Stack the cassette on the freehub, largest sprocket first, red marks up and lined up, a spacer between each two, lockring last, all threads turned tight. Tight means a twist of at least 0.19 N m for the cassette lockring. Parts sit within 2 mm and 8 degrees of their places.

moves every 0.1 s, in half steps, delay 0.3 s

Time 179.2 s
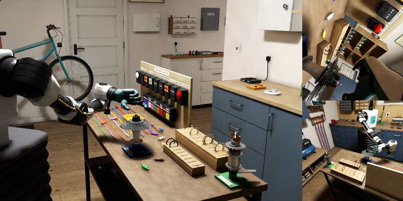C515 R483594584538514409592501539046t515505624i515589626m506543574r490540566l479539559e422588543

R573492495538498515500
R571500489538500515500
R574504484538500515500
R576508477537500517500
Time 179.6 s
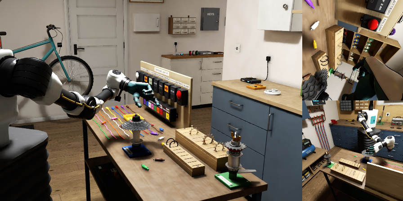C515 R499591586534543416592503539048t515504624i515590626m506543574r490540566l479539559e430582545

R580512472538500515500
R579514467537502514500
R578516463538502513500
R578516463538502513500
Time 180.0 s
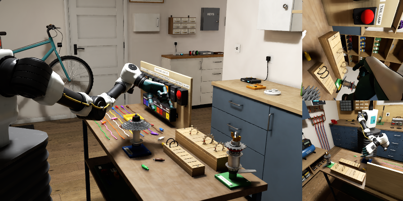C515 R514594583528566430592503539048t515504624i515590626m506543574r490540566l479539559e440582542

R578518463537500514500
R575516465537500514500
R572516468538498515500
R569516470540498514500
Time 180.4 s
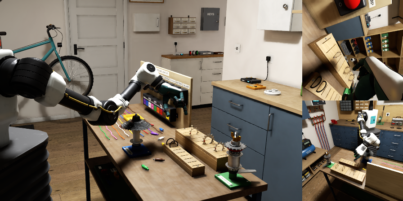C515 R530598577520584450592502539048t515504624i515590626m506543574r490540566l479539559e452584533

R566514470540498514500
R563516470538498515500
R560514469537498514500
R557520469537500514500
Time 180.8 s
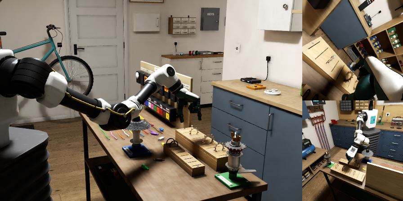C515 R544603572511596473592501540048t515504624i515590626m506543574r490540566l479539559e465585521

R555528466537502514500
R543536470530502512500
R523544481
R503536495506502501500
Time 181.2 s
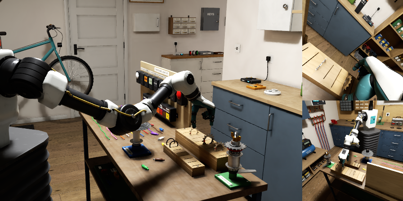C515 R556607567501600498591500541048t515504624i515590626m506543574r490540566l479539559e475583508

R494518499
hold
R496496498
R497496497
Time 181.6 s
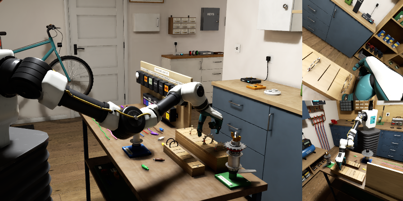C515 R561615565497600508592500540048t515504624i515590626m506543574r490540566l479539559e478583501

hold
hold
R497508497
R497522497
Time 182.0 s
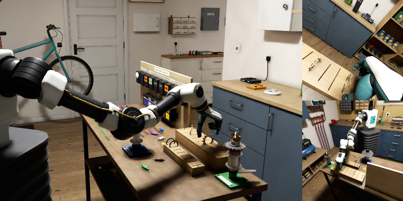C515 R561616565497600508592499540048t515504624i515590626m506543574r490540566l479539559e478583500

R497530497
R496528498
R496516498
hold
hold
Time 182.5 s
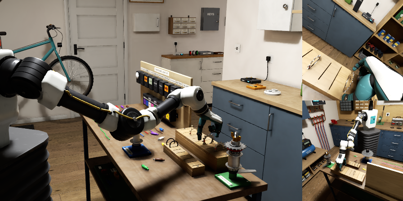C515 R561619565497600508592499540048t515504624i515590626m506543574r490540566l479539559e477584500

Rt500506500i500496500
Rt500511500i500490500
Rt500501500i500495500
Rt500503500m500500499r500500499l500500499
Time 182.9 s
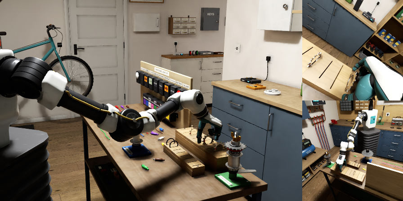C515 R561622565497600508592499540047t515504624i515590626m506543574r490540566l479539559e477585501

Rm500500498r500501498l500500498
Rt500504500i500499500m500500498
Rm500500498r500500498
Ri500498500l500500499
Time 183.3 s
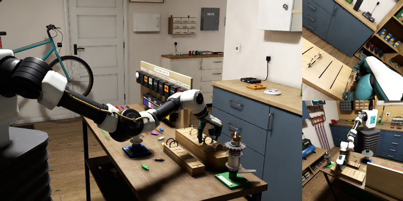C515 R561622565497600508592499540039t515510624i515584626m506543573r490540565l479539559e477585501

Rm500500499
hold
R497490497
R499478498
R497462500
R496450498
R487444503496500498500
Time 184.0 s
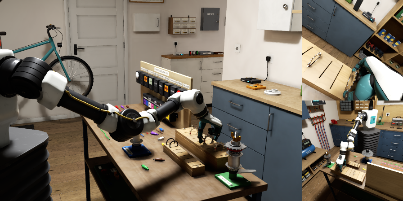C515 R561622564497600508592499540038t515511624i515584626m506543571r490540563l479539557e477585500

R472440507485498494500
R456446515474498490500
R443460518466498486500
R437472517463500486500
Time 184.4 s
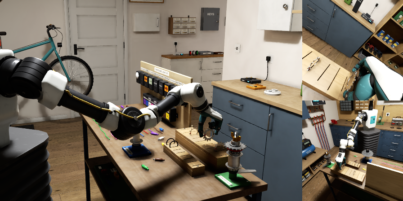C515 R561616564498600508592499539038t515511624i515584626m506543571r490540563l479539557e478583500

R434476514462500485500
R433476513462502485500
R430478512462502485500
R426476513462502485500
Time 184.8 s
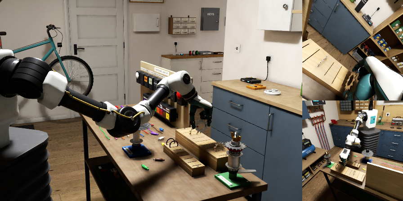C515 R553607567505599490591500540038t515511624i515584626m506543571r490540563l479539557e473585509

R423476516462502485500
R420476518462502485500
R420474518462500485500
R417474515462498485500
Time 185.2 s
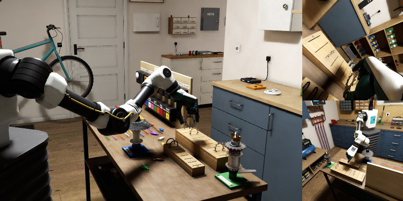C515 R539602569516591462592500539038t515511624i515584626m506543571r490540563l479539557e462589520

R419476514462498485500
R418478513462500485500
R418478510462502485500
R418480507461502483500
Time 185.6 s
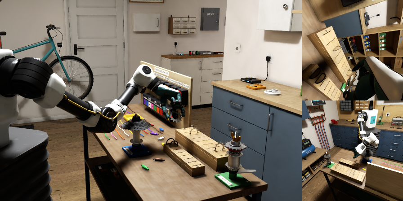C515 R525598572524578443592500539038t515511624i515584626m506543571r490540563l479539557e450590530

R421482504461502483500
R423486503463502483500
R423488503463502483500
R424492507462502485500
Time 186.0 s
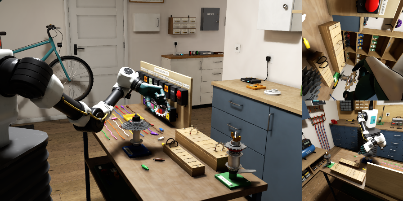C515 R508593573532555423592501538038t515511624i515584626m506543571r490540563l479539557e438592535

R428496509462500485500
R436508510466500486500
R448528509473500489500
R468540505482500494500
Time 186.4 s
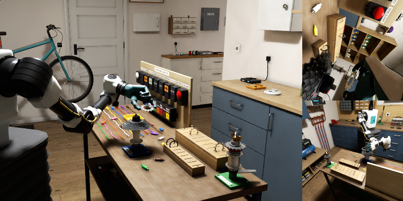C515 R493590574536530411593500537038t515511624i515584626m506543571r490540563l479539557e428594537

R484544500
R496534498
hold
hold
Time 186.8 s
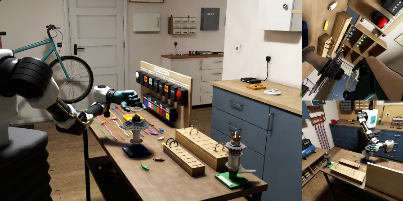C515 R483594576538509408593500538038t515511624i515584626m506543571r490540563l479539557e422595537

hold
R496500498502500499500
R496506498503500500500
R497514497
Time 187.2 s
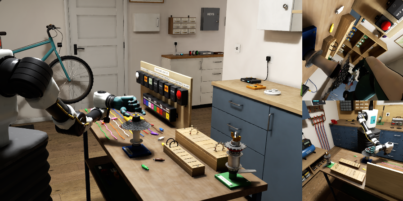C515 R483599576538508408593500538038t515511624i515584626m506543571r490540563l479539557e421596537

R499514498
R499510498
hold
hold
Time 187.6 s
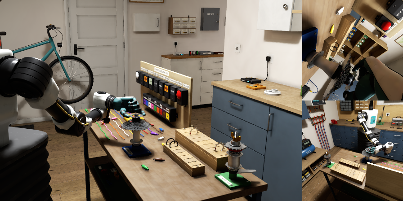C515 R483601576537510408593500538038t515511624i515584626m506543571r490540563l479539557e421596537

R497496500
hold
R496496498
R496500498
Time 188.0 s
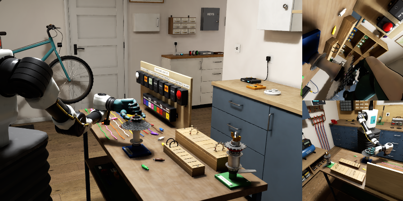C515 R483603576537510408593500538038t515511624i515584626m506543571r490540563l479539557e421596537

R497506497
hold
hold
hold
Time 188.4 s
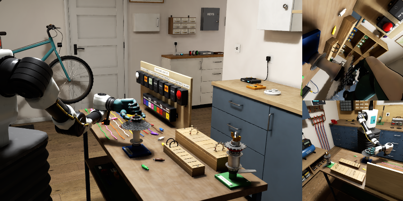C515 R483603576537510408593500538038t515511624i515584626m506543571r490540563l479539557e421596537

hold
Rt500501500i500499500
Rt500499500i500501500
Rt500496500i500504500
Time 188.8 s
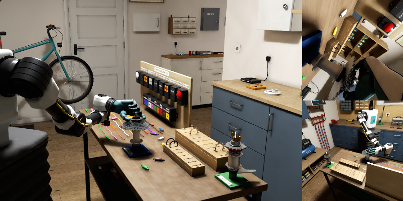C515 R483604576537510408593500538038t515511624i515584626m506543571r490540563l479539557e421596537

Rt500496500i500504500
Rt500495500i500502500m500500501r500500501l500500501
R496494501t500496500i500502500m500500502r500500502l500500502
R493480511m500500503
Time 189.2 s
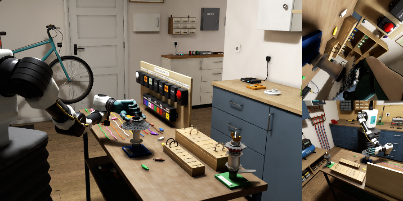C515 R483604576537510408593500538040t515510624i515586626m506543571r490540563l479539557e421596537

R489462522502500499500t500505500i500497500m500500503r500500502l500500502
R492446535507502502500t500504500i500491500
R500440541515502509500t500504500
R519446536526502513500t500504500i500497500
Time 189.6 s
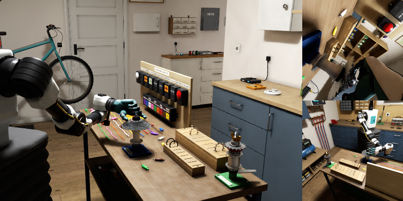C515 R482603577537509408593500538046t515505624i515589626m506543573r490540565l478539558e421595537

R536462520534502516500i501499500
R549478507536504520500t500504500i500499500
R555484502539502520500t500501500i500496500m500500499r500500499l501500499
R556490499538502518500t500501500i500499500m499500500r499500500l501500500
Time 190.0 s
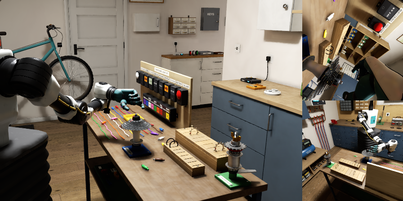C515 R483593584536520409593501537037t515510625i515581626m506543574r490540566l478539560e423586545

R555494494538500515500i500501500m499500500
R554500490538500515500m500500501r500500501
R554504484540500514500m501500500
R552510479541500513500
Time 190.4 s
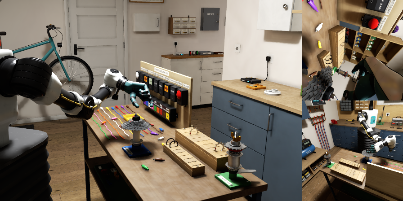C515 R494591586530547417593504535033t515513625i515578626m506543574r490540565l479539559e429582546

R549514471538500513500
R542520466540500514500
R536524466538500513500
R531528465540498511500
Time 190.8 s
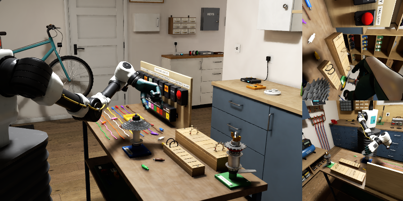C515 R505594584524570432593504536034t515513625i515580626m506543574r490540566l479539560e437584541

R528528465540498511500
R526528466540498514500
R528528467540498514500
R527528470538498513500
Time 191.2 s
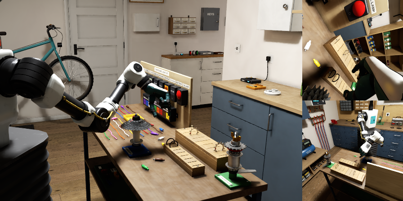C515 R512599579517585451593503537034t515513625i515580626m507543574r490540566l479539560e446592531

R527528473540498511500
R524528476540498514500
R521530475538500515500
R520536474538502518500
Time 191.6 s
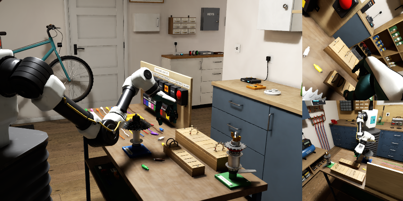C515 R518606574510597476592501540034t515513625i515580626m507543574r490540566l479539560e456599514

R518544475535502518500
R512548483523502512500
R504546492
R499532498504500502500
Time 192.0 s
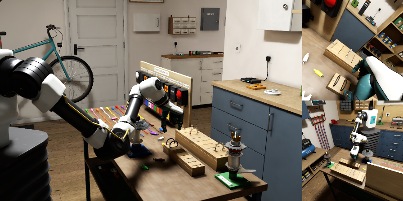C515 R523614570499600505592499540034t515513625i515580626m507543574r490540566l479539560e467600492

hold
hold
hold
R497510500
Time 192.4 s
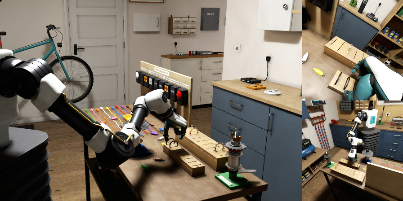C515 R524623568493598516592500539034t515513625i515580626m507543574r490540566l479539560e470599481

R497522500
R496530501502498499500
R497526500
R499514498
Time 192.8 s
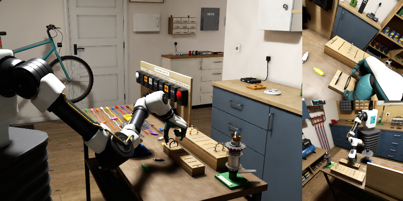C515 R525624568493598516592500539034t515513625i515580626m507543574r490540566l479539560e470599480

R499504498
hold
hold
Rt500505500i500495500
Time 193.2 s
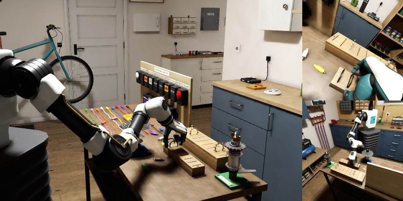C515 R524629568493598517592499540034t515513625i515580626m507543574r490540566l479539560e468601480

hold
Rt500505500i500495500
Rt500504500i500494500
Rt500504500
Rt500500499i500498500
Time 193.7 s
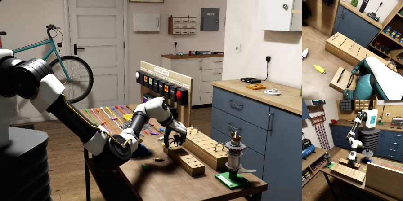C515 R525630568493598517592499540028t515516625i515577626m507543574r490540566l479539560e468601480

R497496500t500503499i500496499m500500499r500500499l500500499
Rm500500498r500500498l500500498
Rt500504500i500495499m500500497r500500497
Rl500500498
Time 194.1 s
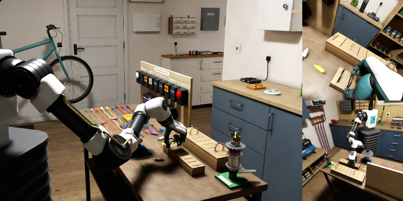C515 R524629568493598517592499540025t515519625i515574626m507543574r490540566l479539560e468601480

Rr500501498
Rm500500499
R497490500
R497478500
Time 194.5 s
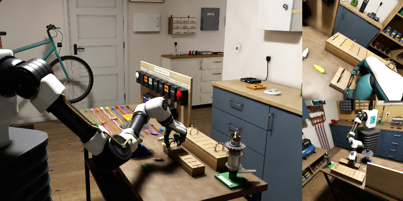C515 R524629568493598517592499540024t515519624i515573625m507543572r490540564l479539558e468601480

R497464500
R499452498
R494444499495500497500
R484436503484498493500
